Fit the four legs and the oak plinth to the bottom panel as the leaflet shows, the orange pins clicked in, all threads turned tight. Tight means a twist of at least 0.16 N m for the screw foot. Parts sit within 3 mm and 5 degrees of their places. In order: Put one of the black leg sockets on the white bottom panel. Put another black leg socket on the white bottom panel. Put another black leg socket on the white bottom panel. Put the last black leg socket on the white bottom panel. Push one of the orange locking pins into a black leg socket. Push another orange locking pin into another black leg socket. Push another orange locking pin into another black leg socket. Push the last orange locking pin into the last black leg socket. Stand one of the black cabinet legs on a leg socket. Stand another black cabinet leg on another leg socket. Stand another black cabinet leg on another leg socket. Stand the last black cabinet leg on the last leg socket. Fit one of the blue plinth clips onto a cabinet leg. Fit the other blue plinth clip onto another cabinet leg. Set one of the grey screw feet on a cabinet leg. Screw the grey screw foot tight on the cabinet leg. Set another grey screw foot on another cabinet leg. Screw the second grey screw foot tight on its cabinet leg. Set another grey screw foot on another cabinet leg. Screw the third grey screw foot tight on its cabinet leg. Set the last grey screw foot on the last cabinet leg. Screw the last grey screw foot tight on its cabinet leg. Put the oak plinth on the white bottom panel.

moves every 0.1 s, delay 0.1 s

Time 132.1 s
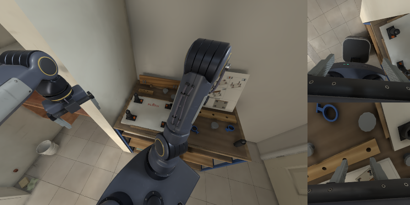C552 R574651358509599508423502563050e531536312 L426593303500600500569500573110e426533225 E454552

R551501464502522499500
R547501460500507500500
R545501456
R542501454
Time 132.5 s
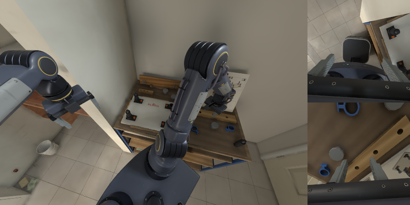C552 R596652342511599508443500582050e534539318 L426593303500600500569500573110e426533225 E454552

R540501454
R541501453
R541501453
R540501454
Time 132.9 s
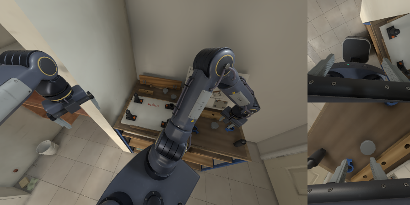C552 R614652322511599508443500582050e544546324 L426593303500600500569500573110e426533225 E454552

R539501454e536524505
R538501455e537525501
R529500465e529520496
R519500475e520514495
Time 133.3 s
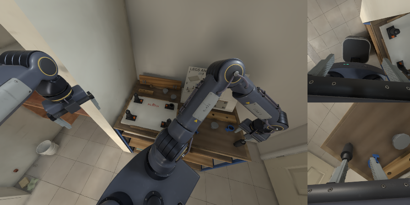C552 R630653303511599508443500582050e559556326 L426593303500600500569500573110e425533225 E454552

R510500486
hold
hold
hold
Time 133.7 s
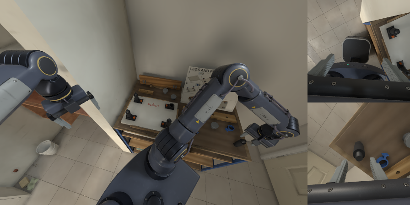C552 R634653299511599508443500582050e565560324 L426593303500600500569500573110e425533225 E454552

hold
hold
hold
R499499500
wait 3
R499501499499489500500
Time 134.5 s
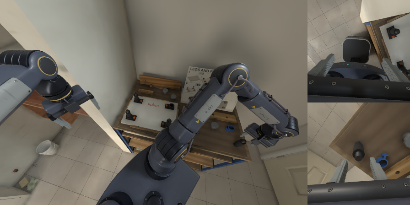C552 R634653299511599508443500582050e565559325 L426593303500600500569500573110e426533225 E454552

R499502499497477501500
R499503499495465503500
R499504499494455503500
R499505499494452503500
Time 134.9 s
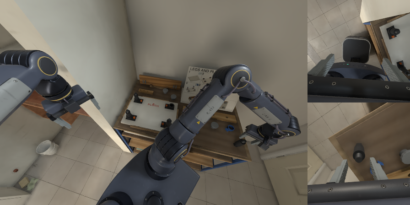C552 R634655299506600506415502553050e566560323 L426593303500600500569500573110e426533225 E454552

R499506498494456503500
R499510498496471502500
R499514499499487501500
R499517499500496500500
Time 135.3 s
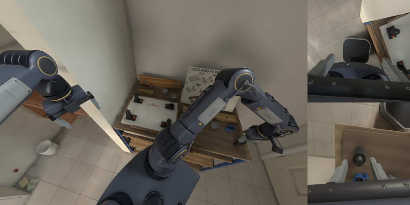C552 R634659299500600500400500502050e569562322 L426593303500600500569500573110e425533225 E454552

R499519499
R500518499
R500516499500500500477e506511505
R500509499
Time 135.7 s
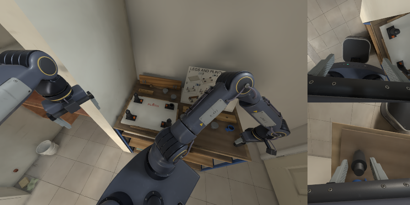C552 R634667299500600501400500500050e572565322 L426593303500600500569500573110e425533225 E454552

R499503500
hold
R499499499
hold
